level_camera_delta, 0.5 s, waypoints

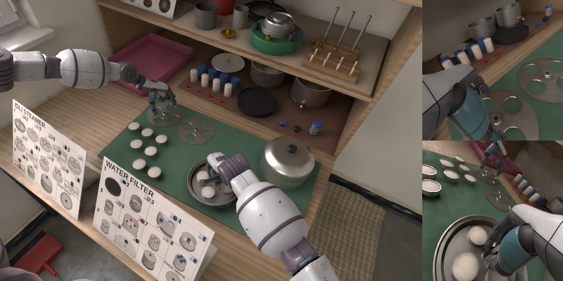R 45 854 510, 0 100 0, -22 0 97, 14, tips 21 39 154, 35 73 155, 9 74 154. L -201 865 914, 15 97 -19, -78 0 -63, 56, tips 22 -6 153, 21 -112 155, 8 -54 93. Base. Camera 926, 3 77 63, 100 -3 0

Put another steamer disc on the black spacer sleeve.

R564481478500500500532t500483500i499519500m500519500 L500512500500500500476t502483481i501515486m500500500 B500500500
